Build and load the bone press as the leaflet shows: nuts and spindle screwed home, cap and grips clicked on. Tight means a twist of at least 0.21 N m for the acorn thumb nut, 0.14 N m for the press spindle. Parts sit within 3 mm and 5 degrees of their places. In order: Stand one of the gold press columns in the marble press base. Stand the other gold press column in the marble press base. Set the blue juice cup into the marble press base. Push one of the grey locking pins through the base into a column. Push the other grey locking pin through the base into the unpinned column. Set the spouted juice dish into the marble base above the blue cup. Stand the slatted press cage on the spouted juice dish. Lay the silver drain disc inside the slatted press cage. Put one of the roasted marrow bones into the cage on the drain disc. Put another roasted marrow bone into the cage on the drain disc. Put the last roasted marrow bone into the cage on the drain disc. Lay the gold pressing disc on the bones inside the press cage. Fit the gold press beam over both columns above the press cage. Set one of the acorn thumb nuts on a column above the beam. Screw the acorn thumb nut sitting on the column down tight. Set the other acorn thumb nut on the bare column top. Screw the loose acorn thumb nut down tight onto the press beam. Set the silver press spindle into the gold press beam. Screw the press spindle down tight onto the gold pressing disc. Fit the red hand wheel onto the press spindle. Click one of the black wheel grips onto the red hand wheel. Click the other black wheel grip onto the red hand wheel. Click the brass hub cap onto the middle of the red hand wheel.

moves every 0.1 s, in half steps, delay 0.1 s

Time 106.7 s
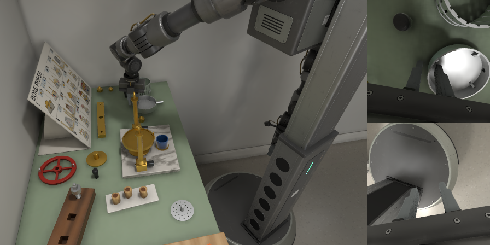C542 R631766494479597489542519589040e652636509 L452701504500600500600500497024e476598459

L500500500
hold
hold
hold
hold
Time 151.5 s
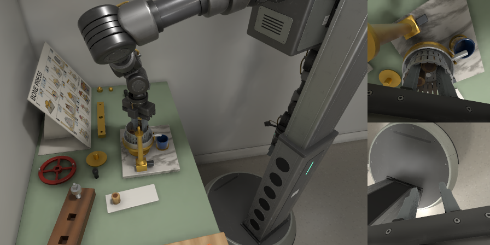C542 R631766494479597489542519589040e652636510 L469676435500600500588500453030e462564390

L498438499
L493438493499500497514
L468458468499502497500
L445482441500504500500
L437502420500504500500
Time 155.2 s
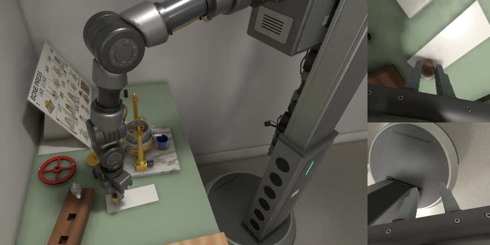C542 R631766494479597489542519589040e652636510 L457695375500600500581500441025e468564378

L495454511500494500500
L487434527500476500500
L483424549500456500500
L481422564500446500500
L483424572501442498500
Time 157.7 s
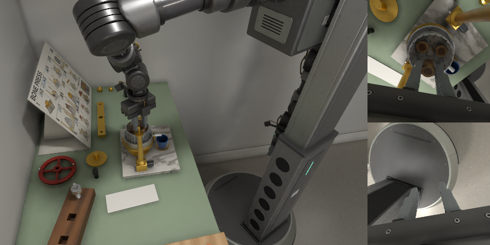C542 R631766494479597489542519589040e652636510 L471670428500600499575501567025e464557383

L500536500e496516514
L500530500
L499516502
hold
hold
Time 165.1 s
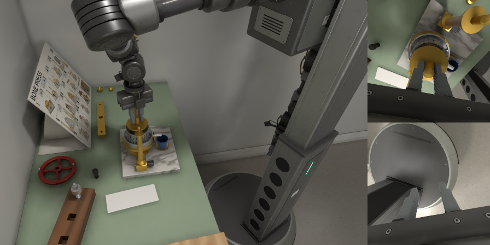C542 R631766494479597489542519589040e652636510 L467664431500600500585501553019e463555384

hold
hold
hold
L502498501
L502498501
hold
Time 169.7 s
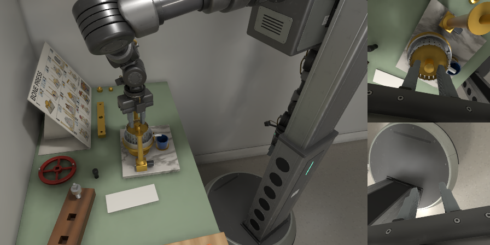C542 R631766494479597489542519589040e652636510 L467664431499600501585501552032e463555383

L452458501501506498500
L422492500498510499500
L407522501498510499500
L406542502500510500500
L411552503500510500500
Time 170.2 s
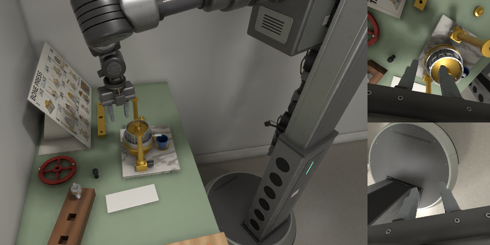C542 R631766494479597489542519589040e652636510 L447663431500600501589500545040e462555385

L417554500500510500500
L422556500499510502500
L429556500499508502500
L445548501499506502500
L462536500499504502500
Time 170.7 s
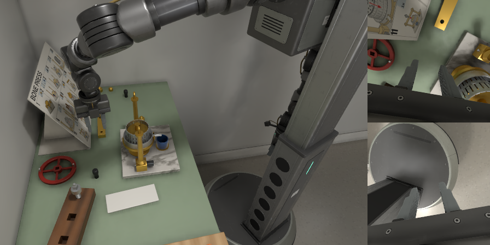C542 R631766494479597489542519589040e652636510 L428677431501600500592499538040e460568398

L481520500
hold
hold
hold
hold
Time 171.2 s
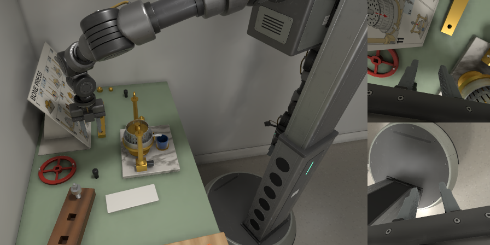C542 R631766494479597489542519589040e652636510 L426680431500600500593500537040e460570400

B502500495
B508500481
L501500503 B516499463
L499500509 B521499448
L499502513 B524499443
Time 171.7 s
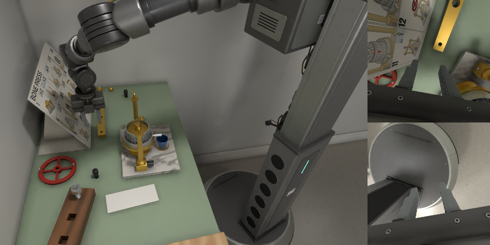C542 R632766495478597491549519585040e653636510 L422680448500600500595500530040e455570411

L500500507500502500500 B523499446
B518499456
L503496492 B510500475
L502496489
L500498488
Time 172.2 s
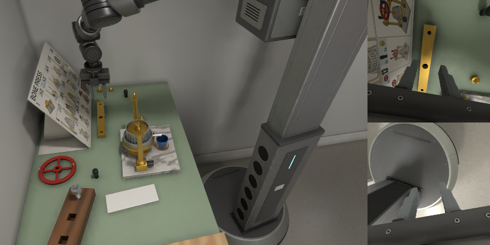C542 R633766500477597493561520577040e658636510 L419680485500600500599500515040e445570447

L499500494500498500500
hold
L501500506500500500500
L501500503
hold
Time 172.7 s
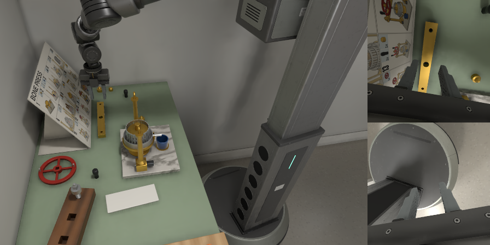C542 R633766500477597493561519577040e657636511 L419680484500600500599500515040e445570446

hold
hold
hold
L503514492500498500500
L504528479500494500500
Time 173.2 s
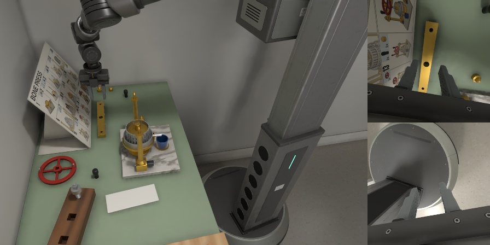C542 R633766499477597494561519577040e657636511 L419680484500600500599500516040e445570446

L505542470500490500500
L505548465500490500500
L507542471500492500500
L506530480500494500500
L502516489
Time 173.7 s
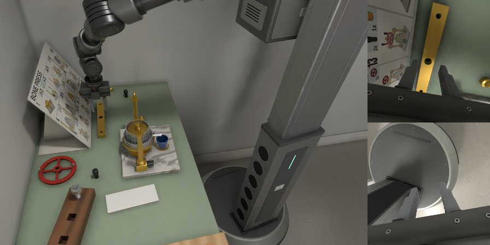C542 R633766499477597494561519577040e657636511 L420691476501600500597499523040e447575445

hold
hold
hold
L500514500501498503500
L500528500
L502536501
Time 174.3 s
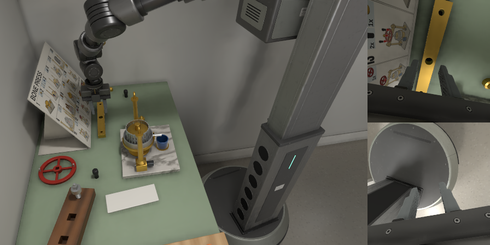C542 R633766499477597494561519577040e657636511 L420694475499600500597500525040e449579446

L500536500
L500534500
L500526500
L500514500
hold
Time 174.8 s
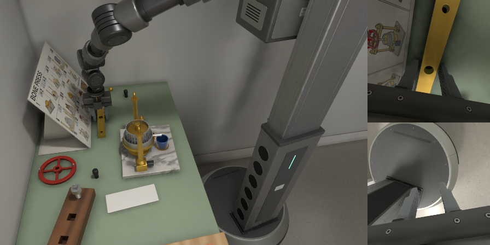C542 R633766499477597494561519577040e657636511 L420703475500600500597500525040e452585450

hold
L500500500500500500460
hold
hold
hold
L500498500
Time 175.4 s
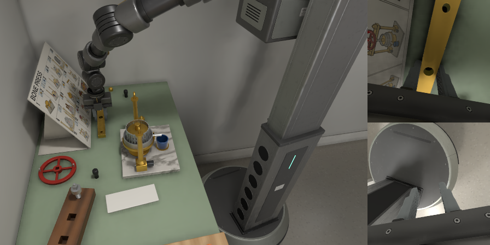C542 R633766499477597494561519577040e657636511 L420703475500600500597500525030e452586450

hold
hold
hold
L502476494
L503450483
L508426460
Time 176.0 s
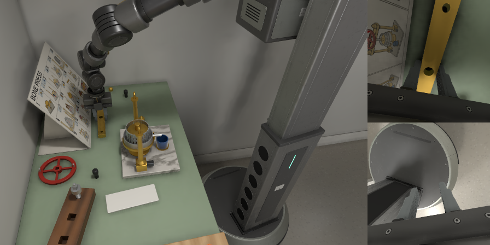C542 R633766500477597494561519577040e657636511 L420701475500600500597500525030e450581446

L519410436500502500500
L526404424
L534406424
L543412428
L546414432500502500500
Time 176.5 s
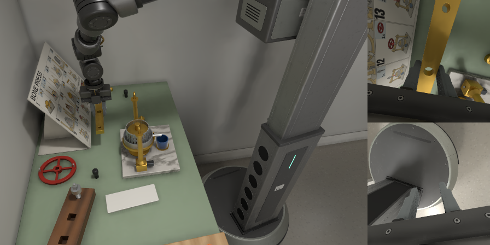C542 R633766499477597494561519577040e657636511 L427679458499600500597501524030e446556425

L552414433
L558414438
L565414442498502499500e519404462
L572416446
L577420454501502498500
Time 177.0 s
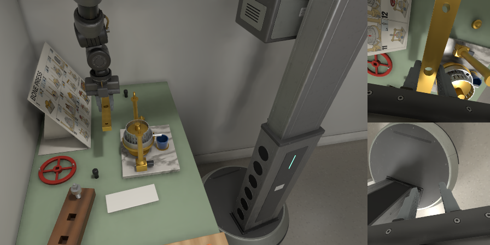C542 R633766499477597494561519577040e658636511 L441658441499600500597501522030e450529414

L583424455
L590434462500502500500
L591448472
L574478483
L549504493
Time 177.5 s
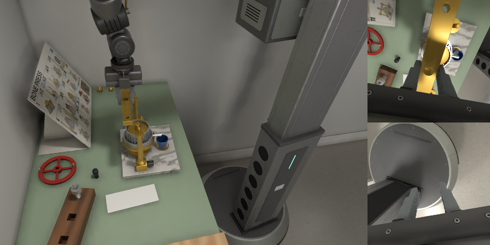C542 R633766499477597494561519577040e658636511 L461643432499600501598501521030e456514410

L523510498
hold
hold
hold
hold
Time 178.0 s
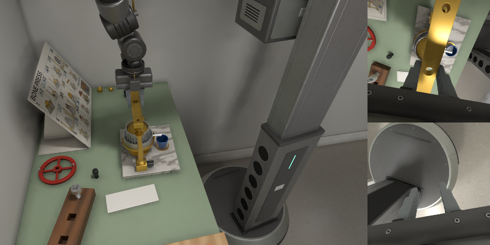C542 R633766499477597494561519577040e658636511 L468645431499600500598501521030e455516410

hold
L502494501
L503494502
hold
hold
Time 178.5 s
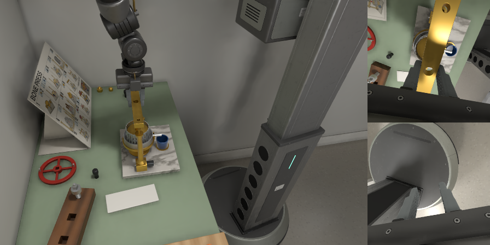C542 R633766499477597494561519577040e658636511 L468645431499600500598501521030e455516410

hold
L503496499
L500500500
L500504500
L502504501
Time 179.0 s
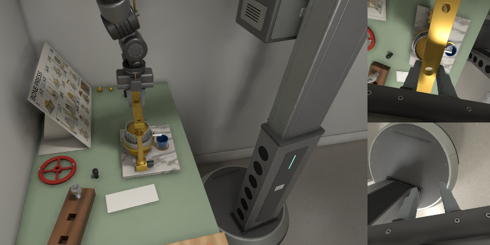C542 R633766499477597494561519577040e658636511 L468646431499600500598501521030e455518410

L503504499499502497500
L503504499
L502492501500500500500
hold
hold
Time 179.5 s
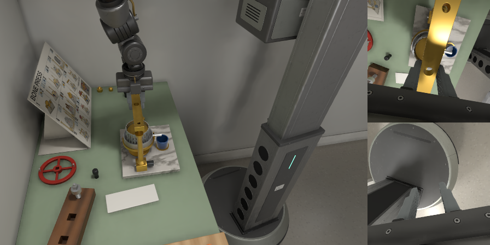C542 R633766499477597494561519577040e658636511 L468647431500600501598500520029e454519411

hold
hold
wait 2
L501492503497500501500
L500492504
L499492502497498501500
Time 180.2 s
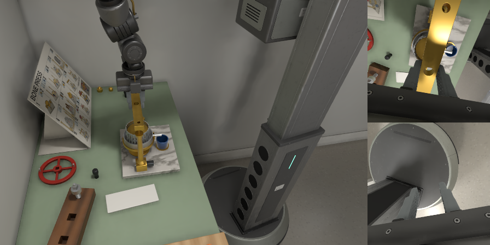C542 R633766499477597494561519577040e658636511 L468647431500600499598500521030e454519411

L497494498
L499494494
L503494492
L506492494
L509492496
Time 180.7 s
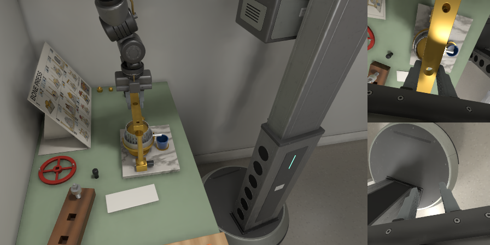C542 R633766499477597494561519577040e658636511 L467647430500600498598500521030e454519411

L509494501
L508494503
L506494506
L503494507
L500494504
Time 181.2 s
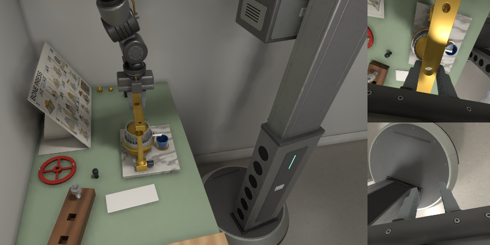C542 R633766499477597494561519577040e658636511 L469647431500600498598500521030e454519411

L496494500
hold
hold
hold
L502494501
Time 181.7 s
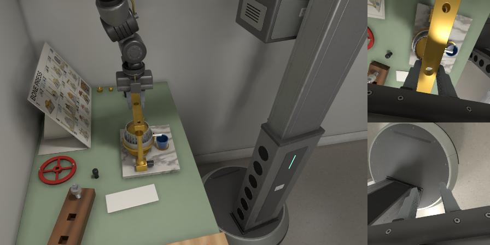C542 R633766499477597494561519577040e658636511 L468647431500600498598500521030e454519411

hold
L503494502500502500500
hold
L502498501
L502504501
L503506499
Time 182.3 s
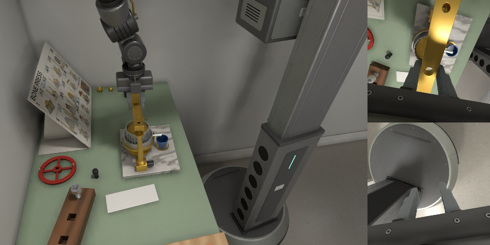C542 R633766499477597494561519577040e658636511 L468649431500600498598500521030e453521412

L504504500
L503504499
L503504499
L502492501
hold
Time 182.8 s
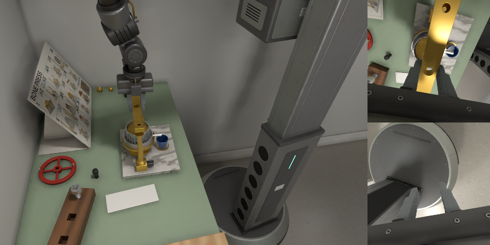C542 R633766500477597494561519577040e658636511 L468650431500600498598500520030e453522412

L500494500
hold
hold
hold
hold
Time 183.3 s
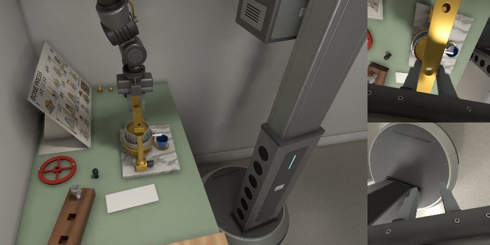C542 R633766499477597494561519577040e658636511 L468650431500600498598500520030e453522412

hold
L501496498498498499500
L503500499
L503492499500500500500
hold
